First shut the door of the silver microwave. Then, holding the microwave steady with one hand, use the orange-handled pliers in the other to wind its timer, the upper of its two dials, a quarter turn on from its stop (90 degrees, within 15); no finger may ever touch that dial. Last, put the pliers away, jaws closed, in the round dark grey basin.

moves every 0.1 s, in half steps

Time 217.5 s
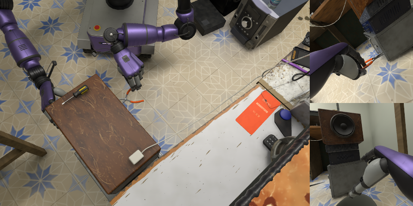C568 R392812360580547462494444417168t526481716i537678720m506683719r478684713l451681680e282754509 L475822406520594474443533575006t527434717i541402719m512403719r482425598l461427589e557776488

R419442515494504494500 L414474505518524493500e421526533
R421440513494506494500 L420482495518526493500e434512507
R421438513496506494500 L424486487518526495500e449496476
R422438511496504496500 L427490481518526495500e454486460
R422436509494504496500 L427490477520526495500e454480456
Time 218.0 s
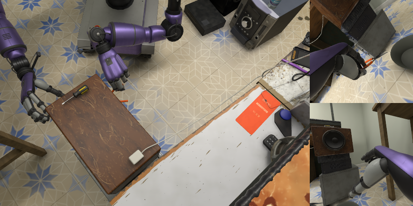C568 R369796363578545455487442420168t526481716i537679719m506683719r478684713l451681680e268746522 L453818405526596490466518592006t527434717i541402719m512403719r482425598l461427589e537777485

R422436509494506494500 L429492475520526497500e452478456
R424440509494506494500 L431492475520524497500e452478458
R438452510496504496500 L429492477520526497500e450474458
R456464506496502496500 L427492477520526497500e454464448
R478478503 L427492477520526497500e456456436
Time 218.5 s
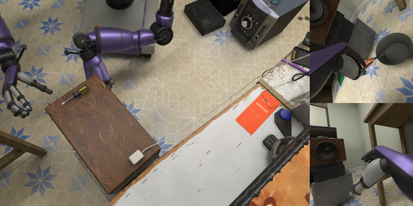C568 R353783364576542450482440422168t526481716i537679719m506683719r478684713l451681680e259737530 L434817399535594506489498599006t527434717i541402719m512403719r482425598l461427589e520768471

L429494477522526499500e461444426
L429496473522524499500e463434423
L435500467520522501500e467428425
L463514467512514504500e490446444
L493522466e517470465
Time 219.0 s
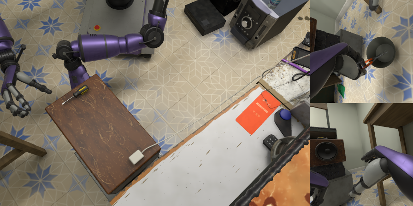C568 R352783364577541450482440422168t526481716i537679719m506683719r478684713l451681680e259737530 L420820392544588516506479598006t527434717i541402719m512403719r482425598l461427589e505749451

L507518478498500510500e531494485
L506504492498500510500
hold
hold
hold
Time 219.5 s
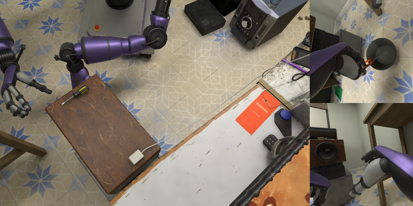C568 R352782364577541451482440422168t526481716i537679719m506683719r478684713l451681680e259737530 L420821390540590515507480598006t527434717i541402719m512403719r482425598l461427589e509748448

hold
hold
R500496504 L500498500
hold
hold
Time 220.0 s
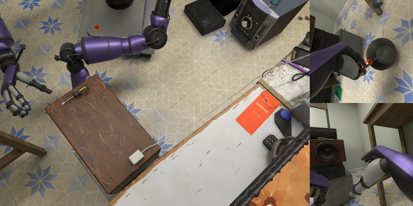C568 R352782365577541450482440422168t526481716i537679719m506683719r478684713l451681680e258736530 L420822390540590515507480598006t527434717i541402719m512403719r482425598l461427589e510748449

L500496500
hold
L502502500500500502500e502498498
L502514502498502504500e512492488
L502528502496502504500e519488485
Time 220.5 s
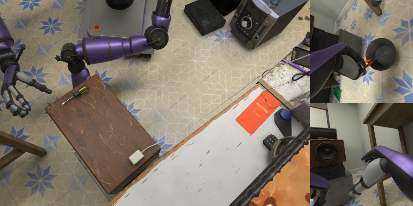C568 R352782364577541450482440422168t526481716i537679719m506683719r478684713l451681680e258736530 L420824390539591514508482598006t527434717i541402719m512403719r482425598l461427589e511747447

L502536500494502504500e517490485
L498538498494502504500e505486486
L490536494492504498500e487480485
L486532489490506496500e470482491
L486536489490506494500e466496505
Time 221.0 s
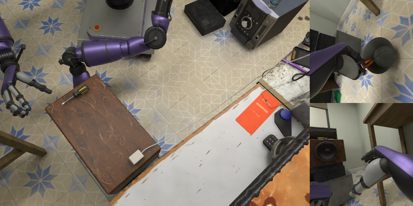C568 R352783365577541451482440422168t526481716i537679719m506683719r478684713l451681680e258736530 L418836387543590505511489599006t527435717i541402719m512403719r482425598l461427589e510742443

L488530490490504496500e469504513
L492526492492506498500
L496522490490506498500
L500524488490506498500e491522522
L500520492490506500500
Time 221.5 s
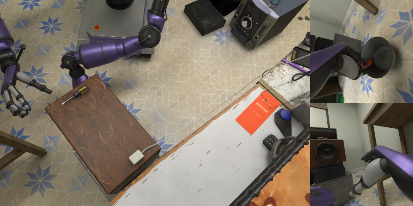C568 R352783365577541451482440422168t526481716i537679719m506683719r478684713l451681680e258736530 L417843383548588497515495599006t527435717i541402719m512403719r482425598l461427589e503743446

L500514494492506500500
L498506496494504500500
L500504500
hold
hold
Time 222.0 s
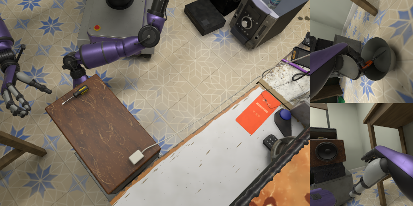C568 R352782365577541450482440422168t526481716i537679719m506683719r478684713l451681680e258736530 L417845382549587493517498599006t527435717i541402719m512403719r482425598l461427589e502745447

hold
Lt501485495i499508497m499507497
Lt500499500i500501500m500501500l500500501
Lt500501500i500498500m500499500l500500501
Lt500502500i500497500m500497500l501500500
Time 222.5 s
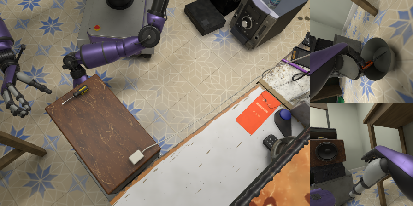C568 R352782365577541450482440422168t526481716i537679719m506683719r478684713l451681680e258736530 L417845382548587493517498599010t527437718i541401719m512401719r482425598l460427589e503745447

Lt500502500i500496500m500496500l501500500
Lt500507499i500492500m500491499r500501503l501501503
Lt500509500i500491500m500490500r501506506l502505505
Lt500507500r500502508l501502505
Lt500503500r500501505l501502509
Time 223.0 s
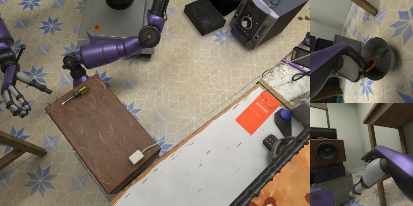C568 R352782365577541451482440422168t526481716i537679719m506683719r478684713l451681680e258736530 L417845382548587493517498599030t526446718i541390719m512390719r483428605l462430595e503745447

Lr499498508l501501507
L498492502l501500505
L492484502r500499505l501500503
L486472501r500500503l501500503
L482464503r500501502
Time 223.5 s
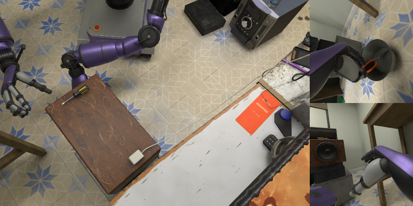C568 R352782365577540451482440422168t526481716i537679719m506683719r478684713l451681680e258736530 L415841383548587493517499599030t526446717i542390719m512390719r482427613l462431603e502744447

L480450505r500501502l501501502
L478434505r500501502e480478489
L476422501r500501502e477472485
L476418501r500502501e474472487
L480430503r500501501e474476491
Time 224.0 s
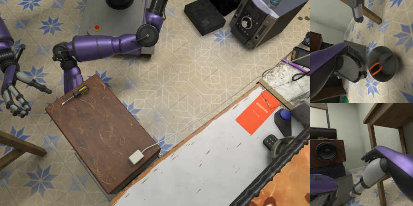C568 R352782365577540451482440422168t526481716i537679719m506683719r478684713l451681680e258736530 L409822384547588492517499598030t527446717i542390719m512390719r482429615l463432605e500738443

L484446503e476482493
L490466502
L496484500
hold
hold
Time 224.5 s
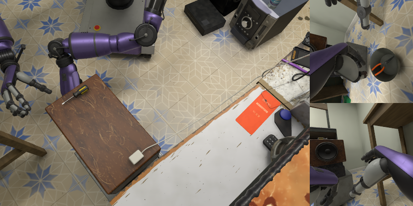C568 R352782365577541450482440422168t526481716i537679719m506683719r478684713l451681680e258737530 L407817384548587493517498599030t527446717i542390719m512390719r482430616l463432605e498735441

hold
hold
hold
hold
hold
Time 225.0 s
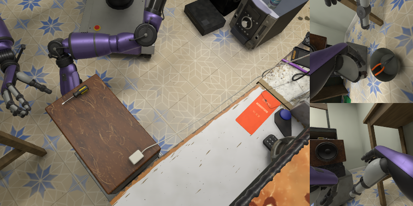C568 R352782365577541451482440422168t526481716i537679719m506683719r478684713l451681680e258736530 L407817384548587493517498599030t527446717i542390719m512390719r482430616l463432605e497735441

hold
hold
hold
hold
hold
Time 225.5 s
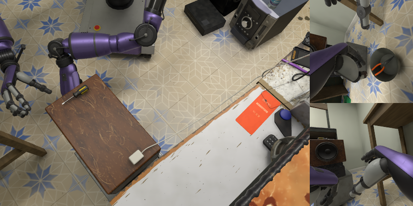C568 R352782364577541450482440422168t526481716i537679719m506683719r478684713l451681680e258736530 L407817384548587493517498599030t527446717i542390719m512390719r482430616l463432605e497735441

hold
hold
hold
hold
hold
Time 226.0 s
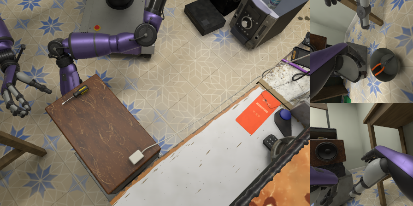C568 R352782364577541450482440422168t526481716i537679719m506683719r478684713l451681680e258736530 L407817384548587493517498599030t527446717i542390719m512390719r482430616l463432605e497735441

done
